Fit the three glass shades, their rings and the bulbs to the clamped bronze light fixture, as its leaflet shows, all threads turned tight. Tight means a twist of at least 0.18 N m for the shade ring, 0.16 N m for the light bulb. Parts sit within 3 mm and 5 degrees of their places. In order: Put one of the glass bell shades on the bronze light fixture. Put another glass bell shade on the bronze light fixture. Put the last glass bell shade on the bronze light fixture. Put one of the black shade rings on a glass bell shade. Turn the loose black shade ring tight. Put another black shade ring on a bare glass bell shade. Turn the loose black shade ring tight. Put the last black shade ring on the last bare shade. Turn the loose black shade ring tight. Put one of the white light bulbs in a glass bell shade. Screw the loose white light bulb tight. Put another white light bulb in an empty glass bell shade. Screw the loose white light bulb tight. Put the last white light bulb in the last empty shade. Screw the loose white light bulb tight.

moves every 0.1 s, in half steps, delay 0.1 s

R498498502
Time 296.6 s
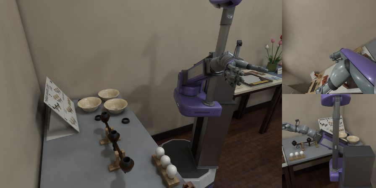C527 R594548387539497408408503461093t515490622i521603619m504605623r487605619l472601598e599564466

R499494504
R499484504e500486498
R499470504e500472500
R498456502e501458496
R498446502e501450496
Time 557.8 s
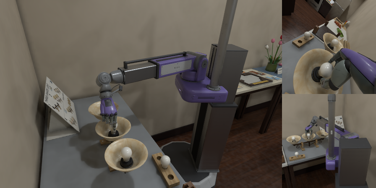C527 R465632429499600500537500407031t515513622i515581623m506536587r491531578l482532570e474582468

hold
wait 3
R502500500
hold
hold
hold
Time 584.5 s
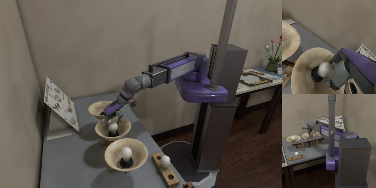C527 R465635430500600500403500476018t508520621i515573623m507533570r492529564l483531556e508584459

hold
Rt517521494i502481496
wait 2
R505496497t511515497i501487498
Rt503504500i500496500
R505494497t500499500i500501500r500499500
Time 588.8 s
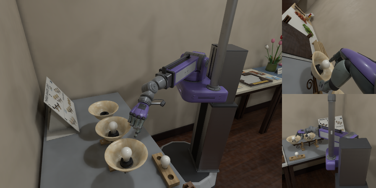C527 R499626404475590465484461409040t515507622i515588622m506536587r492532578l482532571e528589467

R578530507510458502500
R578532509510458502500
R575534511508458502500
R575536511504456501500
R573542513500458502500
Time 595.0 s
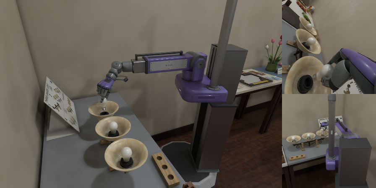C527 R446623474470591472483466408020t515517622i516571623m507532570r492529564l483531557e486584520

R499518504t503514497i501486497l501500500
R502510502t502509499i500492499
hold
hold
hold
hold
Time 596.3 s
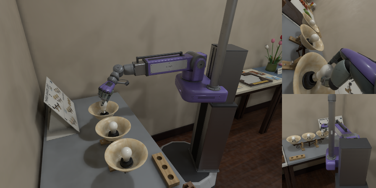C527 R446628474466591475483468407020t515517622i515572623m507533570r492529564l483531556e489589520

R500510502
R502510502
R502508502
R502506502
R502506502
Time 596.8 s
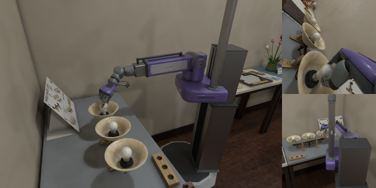C527 R446631474465591476483468407020t515517622i515572623m507533570r492529564l483531556e489591519

hold
R502500502t500509498i501490499
Rt501510498i501489499
Rt501508498i501490499
hold
Rt501507499i501491499l500500501
Rt500503500i500496500l500500501
Rt500501500i500501500r501500500l501500500
R500500502502498498500t500499500r501500500l501500500
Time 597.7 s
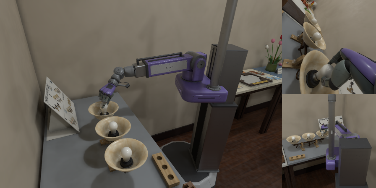C527 R447632474465591476483468407021t515517622i515573623m507533570r492529564l483530557e490592519

Ri500501500r499500500
R498498502508492491500t500499500r499500500
R496496501515484485500t500498500i500502500
R494496501518480479500t500495500i500506500m500500503r500500502l500500502
R494496501521478478500t500492500i500511499m500502506r500499505l500500506
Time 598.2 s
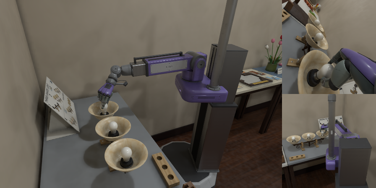C527 R446632474474594480488476404024t515515622i515576623m507533570r492529565l483530556e485589518

R494498501521478478500t500495500i500507500m500502508r499501509l499501510
R494496501523478478500t500498500m500500509l499501507
R494496501521478478500t500502500i500499500m500502509r499501505l500501504
R494496501520480480500r500501503l500501502
R496496499515486485500t500503500m499503504r500501503l500501502
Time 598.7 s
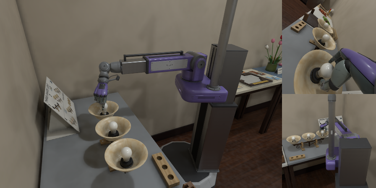C527 R445632474495600495504495400034t515510622i515583623m507534582r491530574l482531565e469583512

Rm499501503l500501502
Rr500501502l500501504
Rm500500502
hold
Rt500501500i500497500
R502498502500502500500t500504500i500493500
R502498502500504500500t500508500i500490500
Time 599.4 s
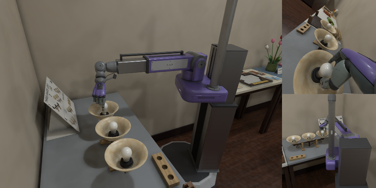C527 R445632474500600500508500400031t515513622i515583623m506536587r492531578l482532570e463581509

R502498502500506500500t500510500i500489500
R502498502500508500500t500501500i500498500
R502498502500516500500t501503499i501494500m500500499r500500499
R502498502500532500500t502511497i502486498m500499496r500499496l501499497
R502498502500558502500t502520495i502478496m500498496
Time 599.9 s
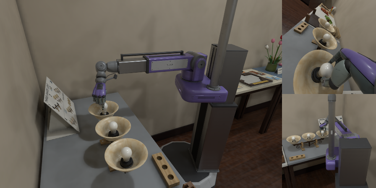C527 R445632474500600501501501400025t514516622i515576623m506536587r492531578l482532570e465581509

R501498504500582502500m500498496r500499496l502499496
R503498505500600502500t503522495i502478496m500498496r500499496l502500496
R501498504500608502500m500498496r500499496l502500496
R503498505500612502500m500499496r500499496l501499496
R504498503500612502500i502477495m501499496r500499496l500499496
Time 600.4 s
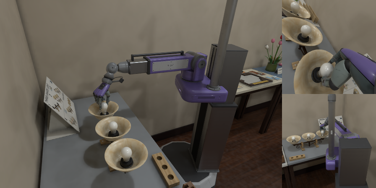C527 R445632474501600500436501423021t514518622i516574623m506533580r492530573l483531564e483582507

R504498503502612502500m501499496r500499496l500499496
R502498502502610502500t503520495i502476495m500499496r500499496
R502498502502612502500m500499496r500499496l501500498
R502498502502612500500
R502496502502612500500m500500497r500500497l500501499
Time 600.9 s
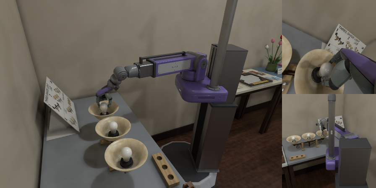C527 R445632475501600499400501508020t515518622i515574623m507532574r492528567l483530558e494582489

R502496502502612500500
R502498502502612500500
R502498500502610498500m500501498r500501498
R502496500502602498500
R502496500502584498500
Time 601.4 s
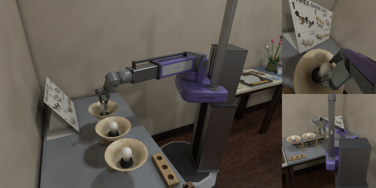C527 R445633475499600499449501586020t515518622i515574623m507532571r492528565l483531557e483582468

R502496502502548498500
hold
hold
hold
hold
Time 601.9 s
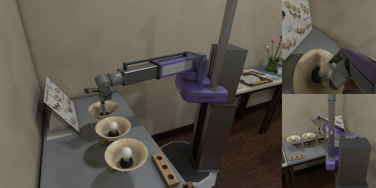C527 R445633475500600500485500599020t514518622i515574623m507533570r492529564l483531557e474582463

hold
R502494500
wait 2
Rt502514497i501485498
R502496500500496500500t500503500i500496500
R502496502500486500500t500499500i500501500r500500499
R502496502500472500500r499500500
R502496502500446500500t500499500i501500500r499500500
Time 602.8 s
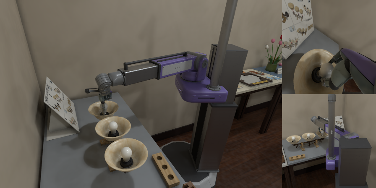C527 R445632475500600500478500598023t515516622i515577623m507533570r492529564l483531557e475582463

R502496502500422500500t500499500r500500499
R504498503500402500500t499496500i500503500r501500500
R504498503498392502500t500496500i500505500m500501507r500500503l500499504
R504498503498388502500t500498500m500501511r499501507l500500504
R502498502498386502500m500502511r499501505l499501507
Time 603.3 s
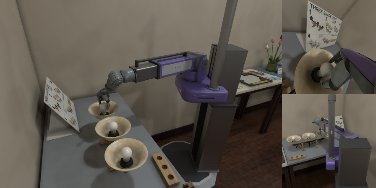C527 R445632475501600500418501557029t514513622i515580623m507533573r492529567l483531559e489582474

R502498502498386502500m499503510l500501505
R502498502498386502500r500501503l500500506
R501498504498388502500m500501503r500501503l500500505
R499498504498388502500m500501502r500501503l500501505
R500498502496388501500r500501503l500501505
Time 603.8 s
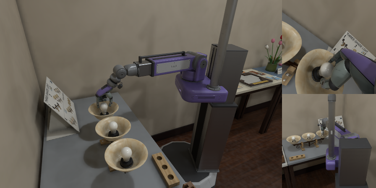C527 R445632475501600502407501463031t515513622i515582623m506536585r492531574l482531566e493581496

R500496502496388499500r500501503l500501502
R500496502496386499500m500500501l500501502
R500496502496390499500
R502498502498398498500
R502498502498410498500
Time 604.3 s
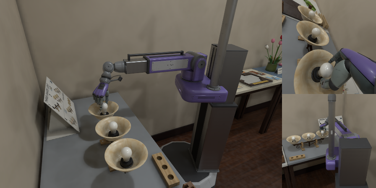C527 R445632474499600501476501403031t515513622i515582623m506536587r492532578l482532570e475581509

R502498502498444498500
hold
hold
hold
hold
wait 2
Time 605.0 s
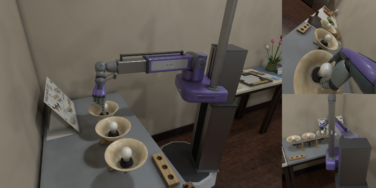C527 R445632474500600500509500400031t515513622i515582623m506536587r492532578l482532570e463582509

R502500502
hold
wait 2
R502496502500502500500t501503500i500497500
R502498502500504500500t501507500i500493500
R502498502500506500500t501510500i500490500
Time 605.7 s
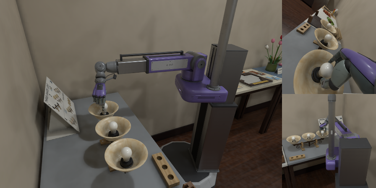C527 R445632474500600500508500400029t515514622i515581623m506536587r492532578l482532570e463582509

R502498502500506500500t500509500i500490500
R502496502500514500500t500499500i500498500
R502498502500526500500t501507498i501490499m500499497r500499497l501499499
R502498502500554502500t502516495i502481497m500498496r500499496l501499496
R502498502500580502500t502520495i502479497m500498496r500499496l502499496
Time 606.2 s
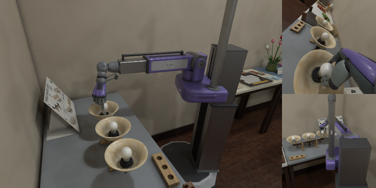C527 R445633474501600501493501400023t515517622i516575623m506536586r492531577l482532569e466582509

R503498505500598502500t502523494i502477495m500498496r500499496l502500496
R503498505500608500500m500498496r500499496l502500496
R504498503500610502500m500499496r500499496l501500496
R502496502500610502500t503521495m500499496r500499496l501499496
R502496502502610502500m500499496r500499496l500499496
